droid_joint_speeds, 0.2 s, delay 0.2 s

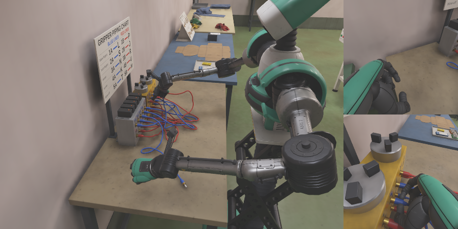R joints 43 40 -52 83 14 -89 137, 581 -336 105, 48 4 -88, -6 -99 -8, 2, tips 16 34 107, 19 58 110, 6 45 62, -10 43 56, -22 42 51. L joints 78 92 -98 110 108 -27 10, 436 325 180, -1 -50 -87, -100 3 -1, 13, tips 18 -28 106, 17 -67 108, 6 -43 74, -10 -40 66, -22 -39 60. Torso joints 390. Base. Camera 240 951 818, 15 -84 -53, -98 -18 0

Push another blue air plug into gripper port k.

[0.00, -0.01, 0.00, -0.02, 0.00, 0.01, -0.01, 0.85, 0.006, -0.022, 0.004, -0.003, 0.021, -0.008, 0.000, -0.006, 0.030, 0.001, -0.014, 0.024, -0.003, -0.004, 0.012, 0.00, -0.01, 0.00, -0.01, 0.00, 0.00, 0.01, 0.87, 0.000, 0.000, 0.000, 0.000, 0.000, 0.000, 0.000, 0.000, 0.000, 0.000, 0.000, 0.000, 0.000, 0.000, 0.000, 0.000, 0.000, 0.000, 0.00]
